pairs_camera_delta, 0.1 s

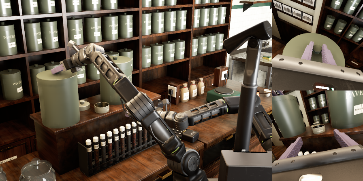R -13 103 1518, -86 -17 48, 51 -29 81, 102. L -385 -98 1427, -79 26 56, 49 -30 82, 28. Camera 907, 0 -94 -33

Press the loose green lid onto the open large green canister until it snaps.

R: position x=-1 y=+0 z=+0 rotation rx=-0.1 ry=+0.0 rz=-0.1 | L: position x=-1 y=+22 z=+6 rotation rx=-1.1 ry=+0.6 rz=-2.1 grip=-28
